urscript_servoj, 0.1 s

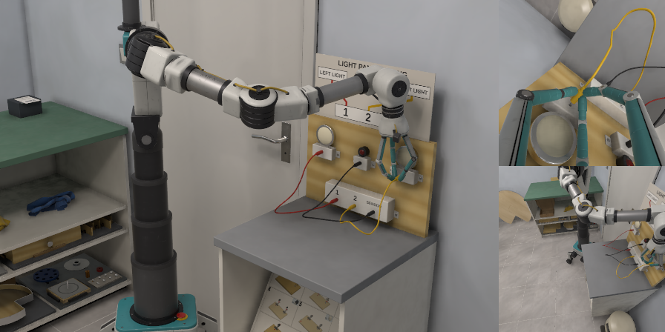R joints 69 40 -55 63 70 -90 -122, 733 -393 193, 15 12 -98, -75 66 -4, 7, tips 0 -14 199, 8 4 197, -5 4 197. Torso joints 500. Base. Camera 102 -2185 927, 10 93 -35, 99 -11 0
servoj([1.2076, 0.6911, -0.9620, 1.0986, 1.2151, -1.5752, -2.1346])
rq_move(245)
set_thumb([0.000, -0.014, 0.199])
set_index([0.008, 0.004, 0.197])
set_middle([-0.005, 0.004, 0.197])
set_torso([0.500])
set_base([0.000, 0.000, 0.0000])

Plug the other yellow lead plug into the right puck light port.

servoj([1.2079, 0.6975, -0.9661, 1.1122, 1.2326, -1.5478, -2.1268])
rq_move(255)
set_thumb([0.000, 0.004, 0.192])
set_index([-0.001, -0.008, 0.193])
set_middle([0.000, -0.009, 0.193])
set_base([0.000, 0.000, 0.0004])
